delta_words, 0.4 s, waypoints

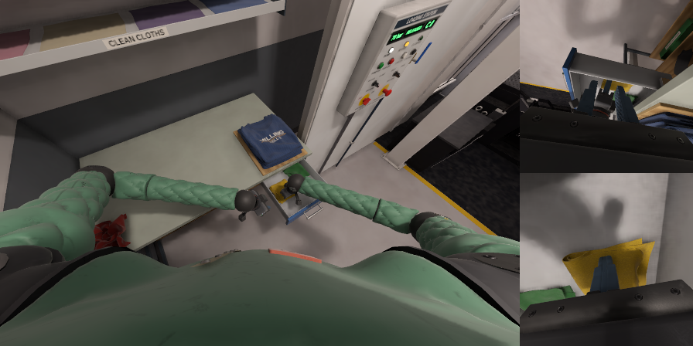R 163 956 432, -8 99 12, -85 0 -53, 0. L 29 809 314, 42 87 26, -53 0 85, 30. Base. Head 0 58. Camera 1665, 0 85 52, 100 0 0

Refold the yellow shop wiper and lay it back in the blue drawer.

R left 37 up 3 away 60 tipaway 3 tipleft 2 B500500500 E500499
